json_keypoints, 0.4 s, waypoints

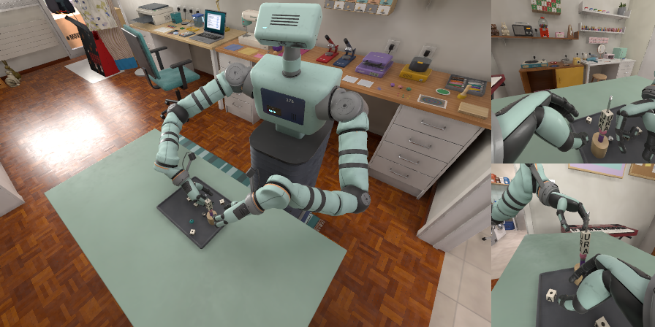R 533 -59 54, -48 45 -75, 68 73 0, 15, tips 13 20 104, 13 59 106, 6 36 62. L 586 46 127, -6 -70 -71, -100 9 0, 30, tips 13 -18 104, 18 -61 105, 4 -60 105. Base. Camera 819 331 718, -55 -42 -73, -57 82 -5
{"right": {"points": [591.0, -113.7, 143.8, 521.4, -72.1, 53.6, 545.4, -46.4, 53.8], "thumb": [13.3, 19.8, 104.4], "index": [13.0, 59.2, 105.6], "middle": [5.7, 36.0, 62.0]}, "left": {"points": [593.6, 130.4, 211.7, 561.4, 48.4, 126.5, 610.7, 43.9, 126.7], "thumb": [13.0, -18.4, 103.9], "index": [17.7, -60.6, 104.9], "middle": [3.5, -60.4, 104.9]}, "base": [0.0, 0.0, 0.000]}

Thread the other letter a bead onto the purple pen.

{"right": {"points": [569.2, -93.9, 110.4, 499.5, -52.4, 20.2, 523.8, -26.5, 20.3], "thumb": [13.3, 20.8, 104.4], "index": [13.0, 57.1, 105.6], "middle": [5.7, 36.1, 62.2]}, "left": {"points": [593.7, 130.4, 211.6, 561.4, 48.4, 126.5, 610.8, 43.8, 126.6], "thumb": [13.1, -18.2, 104.0], "index": [17.7, -60.7, 104.9], "middle": [3.5, -60.5, 104.9]}, "base": [0.0, 0.1, 0.000]}
